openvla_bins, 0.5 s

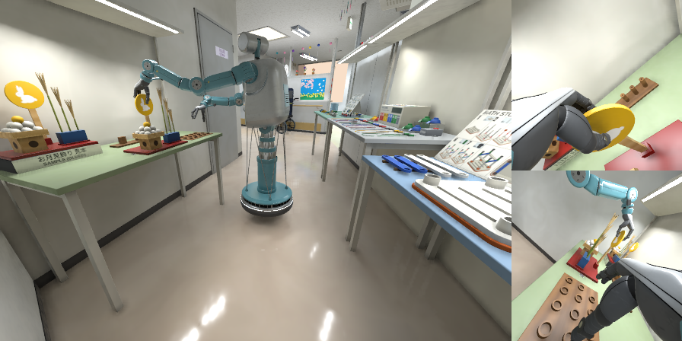R -478 -435 1564, -6 100 2, -48 -1 -88, 96, tips 15 -9 124, 21 103 125, 4 103 125. L -707 -433 1170, -2 94 34, 97 10 -22, 27, tips 15 -26 124, 21 -67 126, 5 -68 125. Base. Camera 1036, -1 -93 -37

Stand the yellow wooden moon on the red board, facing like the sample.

128 128 128 128 128 128 255 128 128 128 128 128 128 128 128 128 128 106 119 128 128 128 71 128 128 128 128 128 128 128 128 128 128 128 128
